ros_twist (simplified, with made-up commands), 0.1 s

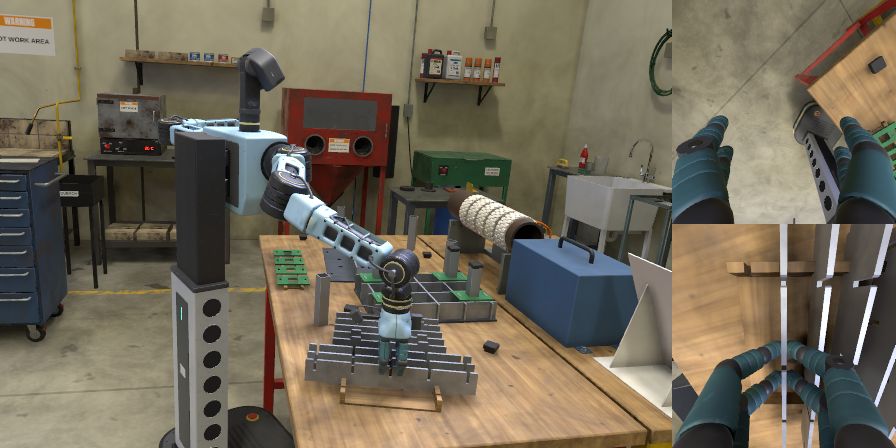R 35 -729 59, 0 0 -100, 61 79 0, 0, tips 19 -7 129, 19 7 130, -19 7 130, -19 -7 130. L 271 507 233, 0 0 -100, 41 -91 0, 112, tips 19 66 131, 19 -66 131, -19 -66 131, -19 66 131. Base. Camera -640 -1457 619, 56 79 -25, 82 -56 6

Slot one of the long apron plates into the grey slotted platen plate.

right_twist: {linear: {x: 0.019, y: 0.010, z: 0.176}, angular: {x: 0.00, y: 0.00, z: 0.00}}
right_gripper: {position: 0.000}
right_thumb: {thumb_x: 0.000, thumb_y: 0.000, thumb_z: 0.000}
right_index: {index_x: 0.000, index_y: 0.000, index_z: 0.000}
right_middle: {middle_x: 0.000, middle_y: 0.000, middle_z: 0.000}
right_ring: {ring_x: 0.000, ring_y: 0.000, ring_z: 0.000}
left_twist: {linear: {x: 0.000, y: -0.003, z: 0.002}, angular: {x: 0.00, y: 0.00, z: 0.00}}
left_gripper: {position: 0.112}
left_thumb: {thumb_x: 0.000, thumb_y: 0.000, thumb_z: 0.000}
left_index: {index_x: 0.000, index_y: 0.000, index_z: 0.000}
left_middle: {middle_x: 0.000, middle_y: 0.000, middle_z: 0.000}
left_ring: {ring_x: 0.000, ring_y: 0.000, ring_z: 0.000}
cmd_vel: {linear: {x: 0.000, y: 0.000}, angular: {z: 0.00}}
